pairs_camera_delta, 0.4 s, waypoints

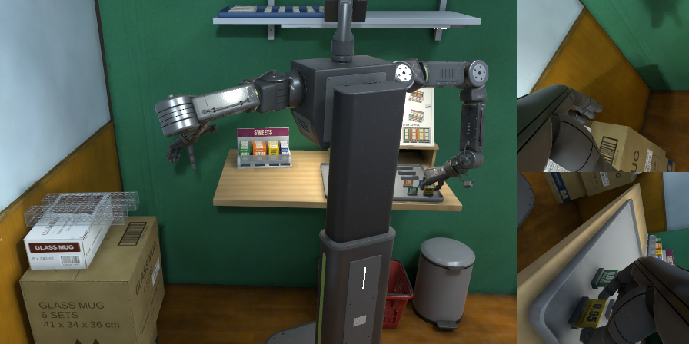R 650 64 1771, 3 57 82, -100 -2 6, 21, tips 13 16 105, 13 63 105, 6 36 62, -8 33 56, -17 33 50. L -258 -32 1629, 1 92 40, 72 27 -64, 81, tips 13 10 103, 18 -89 104, 3 -90 105, -11 -90 102, -24 -88 86. Base. Camera 802, 0 -92 -40

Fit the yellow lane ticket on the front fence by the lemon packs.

R: position x=+0 y=-1 z=-1 grip=-17 thumb thumb_x=+0 thumb_y=+7 thumb_z=-1 index index_x=+0 index_y=-7 index_z=-1 middle middle_x=+0 middle_y=+0 middle_z=-4 ring ring_x=+0 ring_y=+0 ring_z=-3 little little_x=+0 little_y=+0 little_z=-3 | L: position x=+0 y=+0 z=+0 | base forward=+0 left=+0 turn_left=+0.0
